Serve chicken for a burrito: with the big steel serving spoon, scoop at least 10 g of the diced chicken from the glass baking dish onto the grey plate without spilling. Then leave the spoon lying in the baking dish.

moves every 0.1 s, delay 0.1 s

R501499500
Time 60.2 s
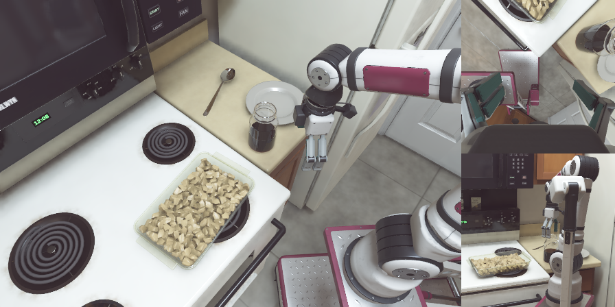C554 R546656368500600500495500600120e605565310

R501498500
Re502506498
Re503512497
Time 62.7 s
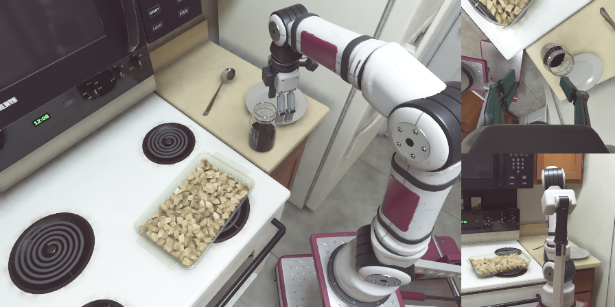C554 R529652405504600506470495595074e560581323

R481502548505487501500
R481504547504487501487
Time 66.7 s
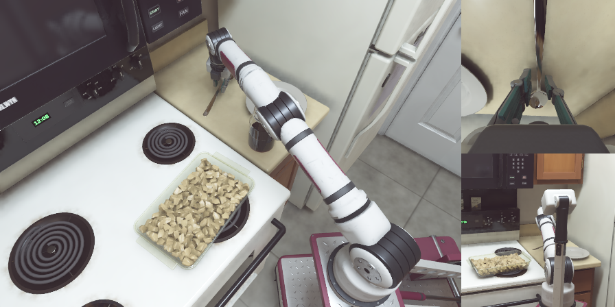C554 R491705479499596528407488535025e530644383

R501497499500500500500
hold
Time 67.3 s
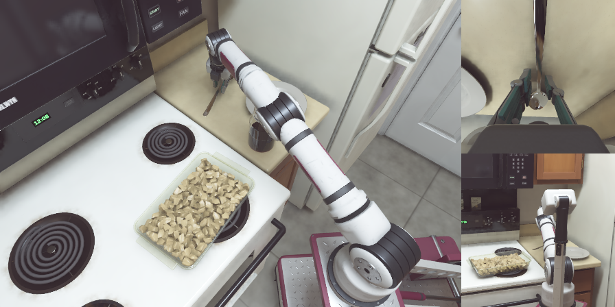C554 R491706479499596528407488535026e530645383

R501502501
R501502501
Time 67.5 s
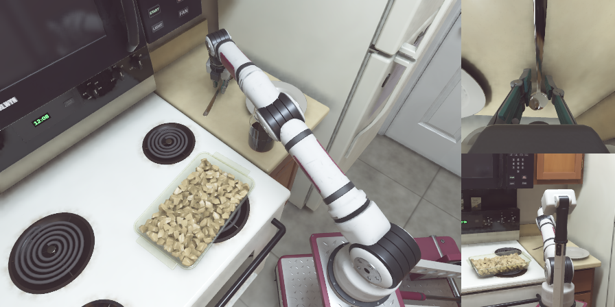C554 R490707480500596528407489535025e530647384

R501501500
R501502500
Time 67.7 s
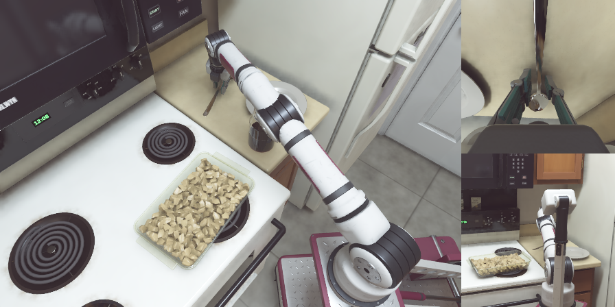C554 R491708480500596528407489535025e530648384

R501502501
R501502501
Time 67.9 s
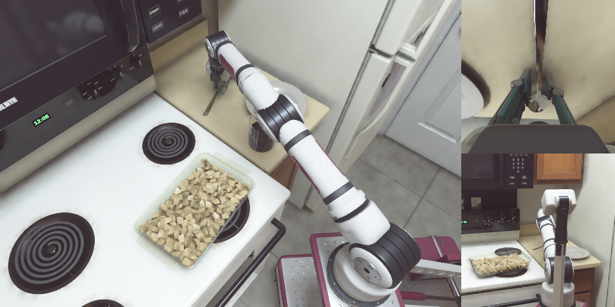C554 R491709480500596528407489535026e530648384

R501503500
R501503500
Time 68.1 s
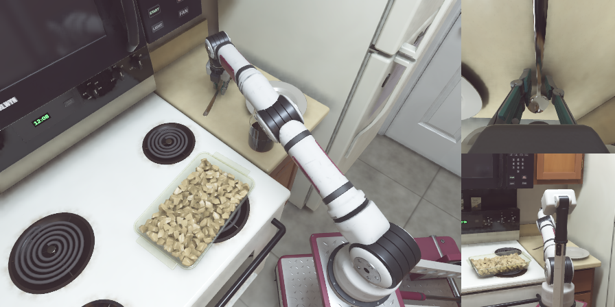C554 R490709481500596528407489535026e530649385

R501498499
hold
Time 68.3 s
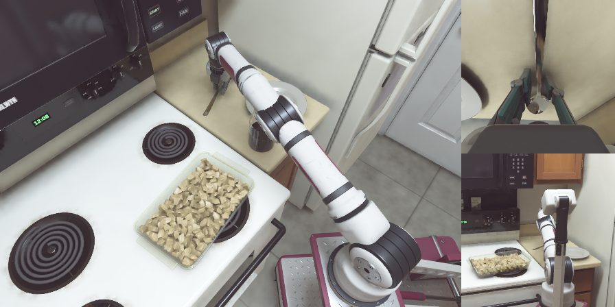C554 R491709481500596528407489535025e531649385

hold
hold
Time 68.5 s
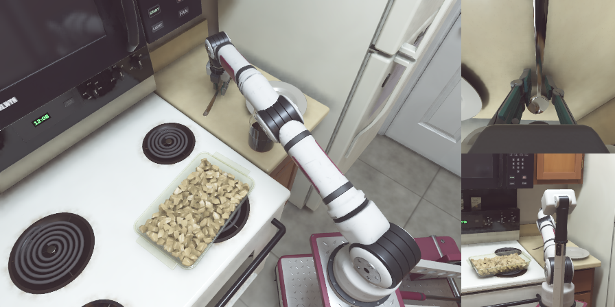C554 R491709481500596528407489536026e531649385

hold
hold
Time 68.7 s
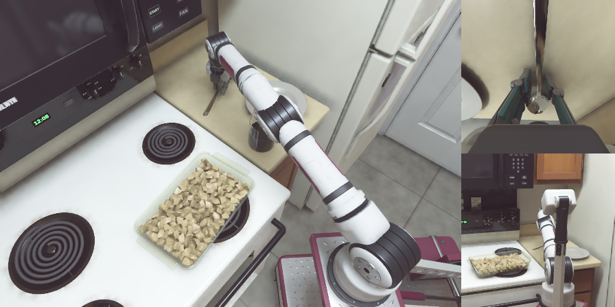C554 R491709481500596528407489535026e530649385

R501498499500500500493
hold
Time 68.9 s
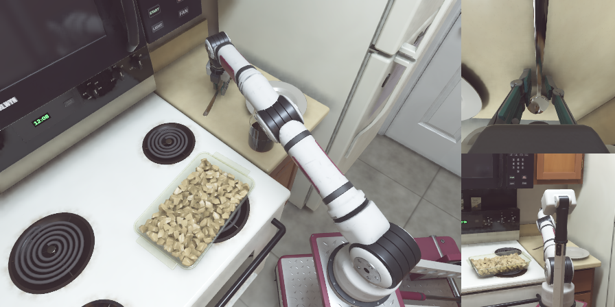C554 R491709481500596528407489535025e530649385

hold
hold
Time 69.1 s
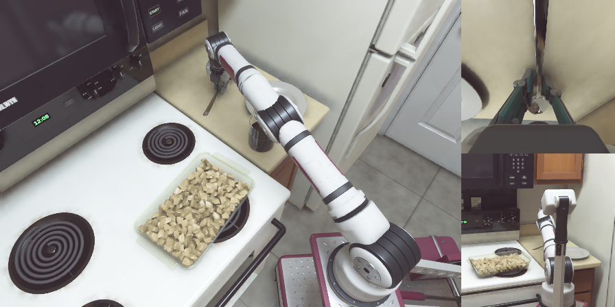C554 R491710480500596528407490535019e530649385

R501497499500499501482
hold
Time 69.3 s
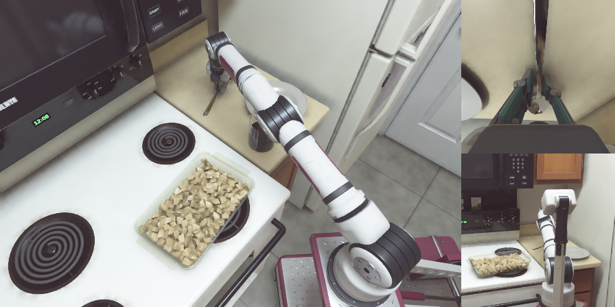C554 R491710481500596528407489535015e531649385

R501497499500500500500
hold
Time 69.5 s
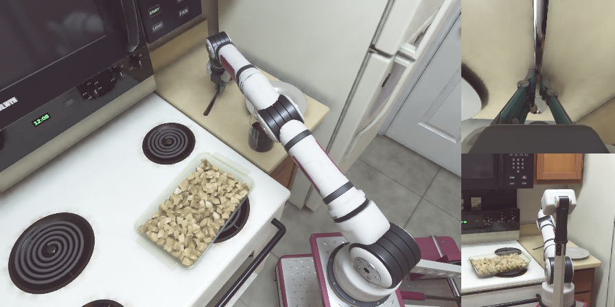C554 R491709480499596528407489535009e531649385

hold
hold
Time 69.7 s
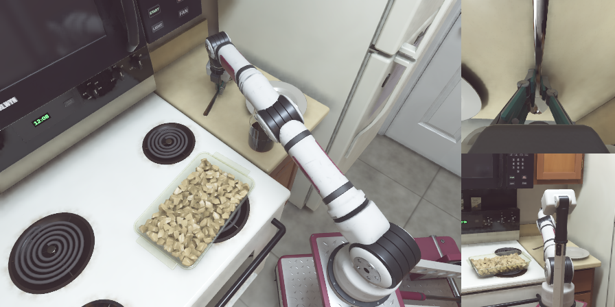C554 R490709480499596528407489535009e531649385

R500488493
R499478484499501501500
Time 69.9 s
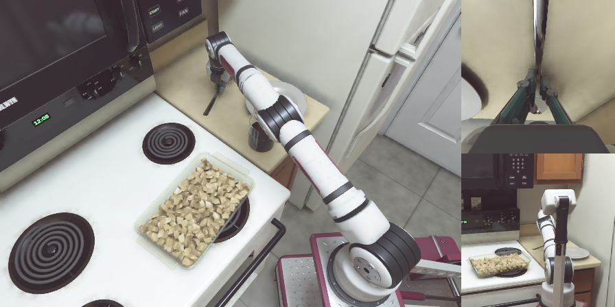C554 R491709480499596528407489535009e531649385

R496474468497501503500
R495478454494502504500
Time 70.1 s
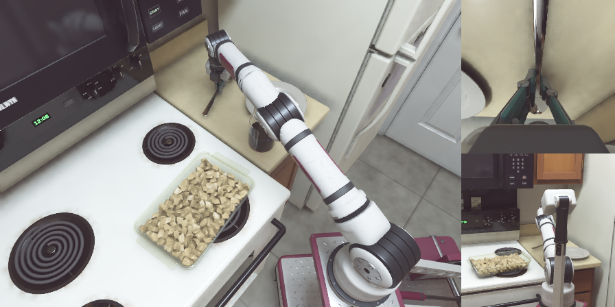C554 R490704476498596527407488536009e529637379

R494479446493502504500
R494481445493502504500
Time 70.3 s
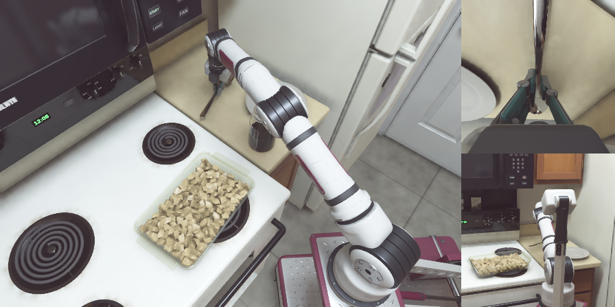C554 R488700466495597522408487538009e529625371

R494482445493502504500
R494481447492502504500
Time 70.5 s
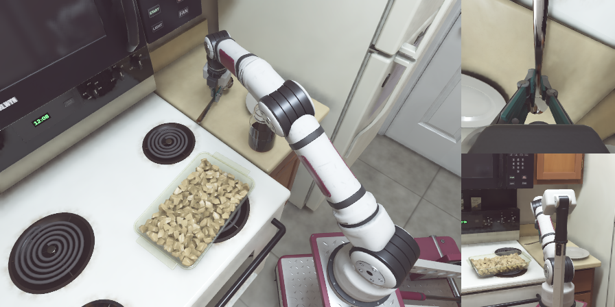C554 R487697454492598518409485540009e530616363

R493480447492502504500e505471471
R493481447492501504500
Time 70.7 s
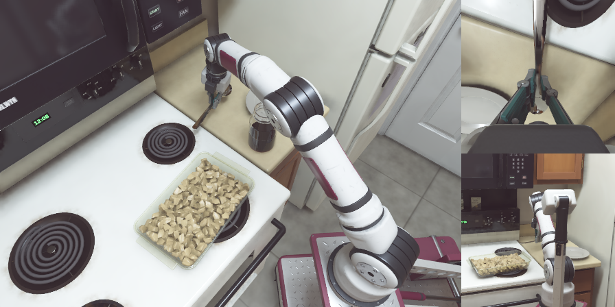C554 R485694445490598514410485542009e531612360

R493481446492501504500
R493480447491502503500
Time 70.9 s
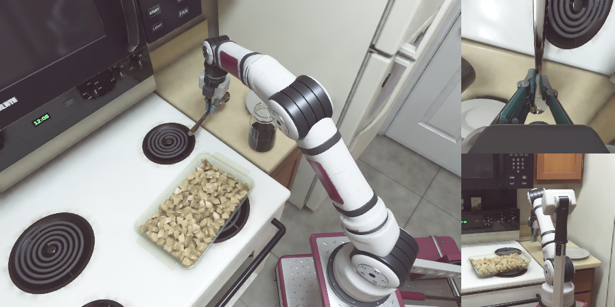C554 R483690434487599509411484543009e532606353

R492480447491502503500
R492480447491501504500
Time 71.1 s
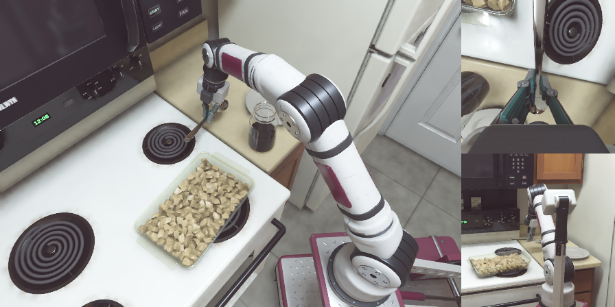C554 R481685420483599502413485546009e537598345

R492480448491501505500
R492481447490501504500
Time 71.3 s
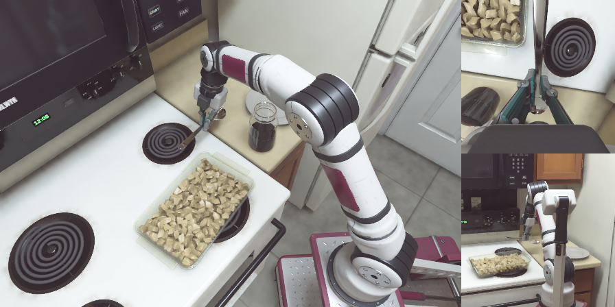C554 R480683411481598497413484547009e538596342

R492481447490501504500
R491481447490502504500e512487479
